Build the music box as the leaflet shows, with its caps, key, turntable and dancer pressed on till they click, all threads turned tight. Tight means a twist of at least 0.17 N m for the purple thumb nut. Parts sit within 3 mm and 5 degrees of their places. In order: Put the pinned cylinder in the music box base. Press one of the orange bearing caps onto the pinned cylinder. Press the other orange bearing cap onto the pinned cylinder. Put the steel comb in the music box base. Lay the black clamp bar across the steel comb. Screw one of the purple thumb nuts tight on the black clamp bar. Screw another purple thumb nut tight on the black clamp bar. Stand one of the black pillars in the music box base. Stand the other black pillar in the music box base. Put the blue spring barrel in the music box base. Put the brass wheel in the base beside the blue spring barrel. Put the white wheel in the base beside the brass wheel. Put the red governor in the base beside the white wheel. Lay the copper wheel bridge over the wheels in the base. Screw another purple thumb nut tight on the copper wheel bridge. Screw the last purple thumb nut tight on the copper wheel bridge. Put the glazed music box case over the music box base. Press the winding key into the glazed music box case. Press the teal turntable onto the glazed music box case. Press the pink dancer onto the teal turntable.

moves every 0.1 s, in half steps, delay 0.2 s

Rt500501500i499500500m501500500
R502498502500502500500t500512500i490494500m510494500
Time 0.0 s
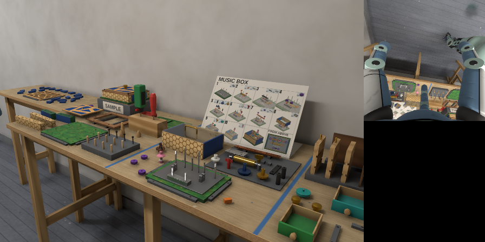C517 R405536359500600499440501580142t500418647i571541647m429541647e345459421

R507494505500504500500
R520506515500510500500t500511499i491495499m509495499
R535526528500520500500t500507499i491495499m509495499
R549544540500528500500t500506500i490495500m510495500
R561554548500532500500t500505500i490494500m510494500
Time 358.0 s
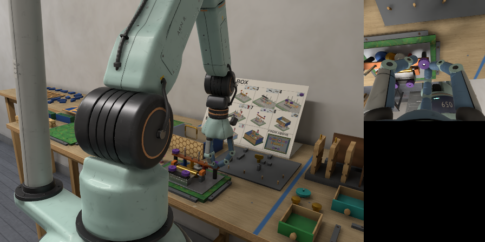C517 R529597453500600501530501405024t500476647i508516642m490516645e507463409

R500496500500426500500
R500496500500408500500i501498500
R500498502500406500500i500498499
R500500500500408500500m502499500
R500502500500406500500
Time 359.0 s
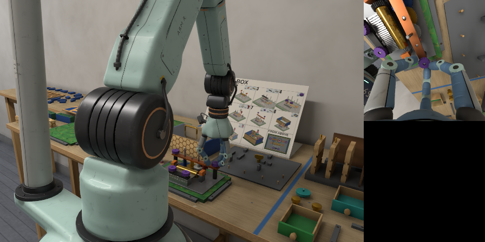C517 R529597453500600501600500510023t500476647i508515641m489514644e507462408

R498502500500500500500i502498502
Rt500505500i513496505m493496502
Ri513497505
Rt500505500m493497502
Rt500504498i499496499m501496499
Rt500512494i485491493m514491493
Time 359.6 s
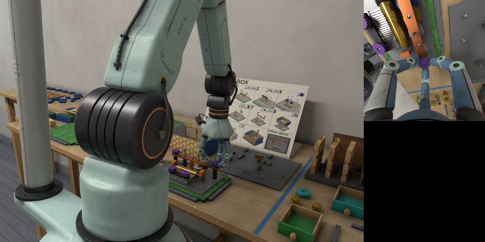C517 R529597453500600500599500513025t500480647i519512646m484511646e507463409

Rt500519489i475485485m524486485
R502498502500506500500i478487487m522487486
R500498502500540500500
R500498502500578500500
R500498500500596500500i478490487m520485486
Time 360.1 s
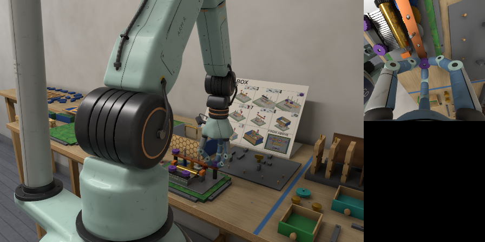C517 R529597453500600500600500508019t500483645i516508645m486509645e507463409

R500498502500590500500t500519490i474492485m521483484
R500498502500558500500t500520489i472494484m520479483
R500498500t500517491i475498487m516477485
Rt500519489i472497485m517474483
Ri472498485m517473482
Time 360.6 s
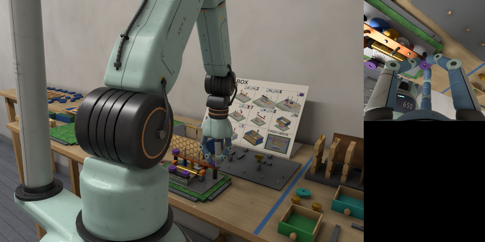C517 R529597453499600501583501444018t500483645i517503644m490515644e507463409

Ri472499485m517472482
Ri472500485m516471482
hold
R498496498i473500486m517470481
hold
Rt501520489i475500487m517469481
hold
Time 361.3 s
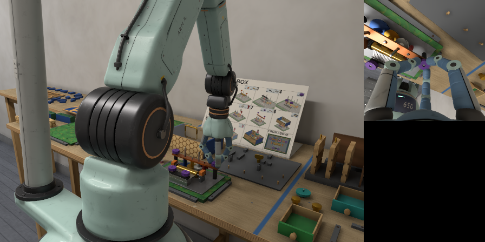C517 R529597453500600501583501444017t500483645i514505644m487513645e507463409

Rt500514492i484488488m521485485
Rt500515492i484486488m522485484
R494508497498522500500t500516491i484486487m523485483
R494508499498556500500
R496508500500560500500
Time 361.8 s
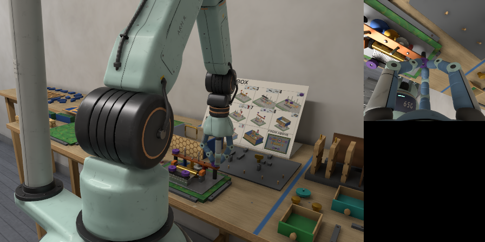C517 R529596453500600501579500439012t500487643i509509643m489510644e507462408

R496508501500534502500
hold
hold
hold
hold
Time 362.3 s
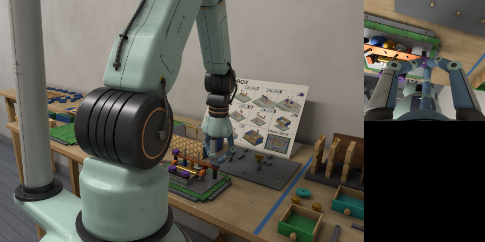C517 R529596453500600501560501420012t500487643i513507643m492513644e507462408

hold
Rt500515492m518483485
Rt500509495i485492491m512486490
Rt500498500i498499499m499494498
Rt500490503i507504503m489500502
Rt500488504i509505504m487500503
R498508502t500487505i510506505m486500504
R500506500500494500500t500491503i508505503
R500500500500458500500t500498500i502502501m498500501
R500500498500420500500t500502499i499500499
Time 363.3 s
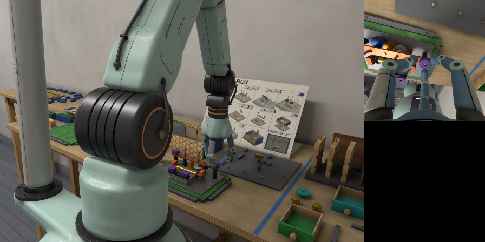C517 R529597453500600501560501420033t500475647i521512647m479512647e507462408

R500500500500402500500i498499499
R500498500500400500500
R500500500500400500500
R500502500500400500500
R500502500500400500500
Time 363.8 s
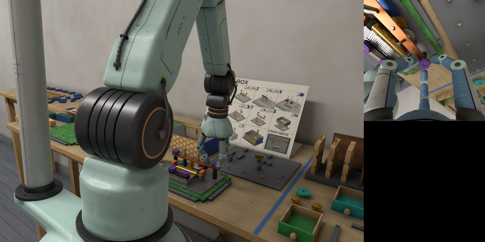C517 R529597453500600501599500484033t500476647i521512647m479512647e507462408

R500502500502406500500
R500502500500440500500
R500500500500480500500
R500500500
hold
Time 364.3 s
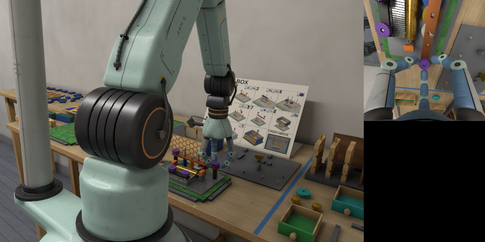C517 R529597453500600501584500554033t500476647i521512647m479512647e507463409

hold
hold
hold
R500502500
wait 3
R500502500t500505500i496497500m506497499
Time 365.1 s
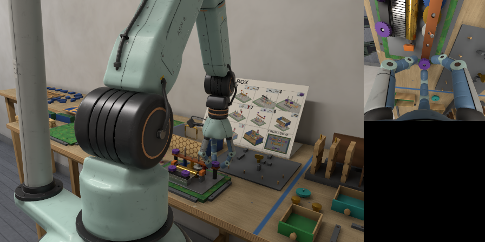C517 R529597453500600501584500554033t500476647i521512647m479512647e507463409

R500504500500500498500
Rt500505500i496497500
Rt500505500i496498500m504498500
Rt500500499i496498500m499500500
R500500500500506500500t500501499i498499499m501499499
R500500500500540500500t500510495i488493493m512493493
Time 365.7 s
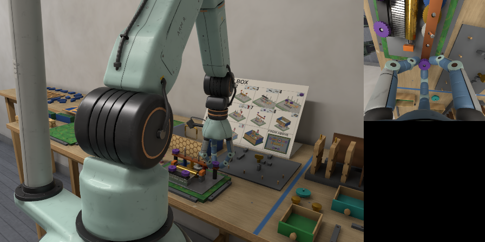C517 R529598453501600501584499554022t500481647i517510647m484510647e507463409

R500500498500576500500t500517492i480489488m521488488
R500500498502594500500t500517492i480489488m520487488
R500500500502592500500i478492488
R502500500500560500500t500518491i474494486m518483487
R501500504t500520489i467496482m516480486
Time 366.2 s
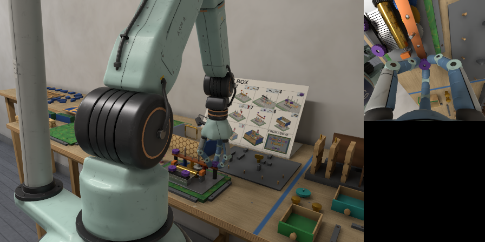C517 R529598452501600501600499502019t500482646i519503646m489512645e507463409

Rt500523488i462495478m515478485
Ri463496479m514477485
Rt501522488i462496479m514476485
Rt501522488i462497479
Rt501522488m517482485
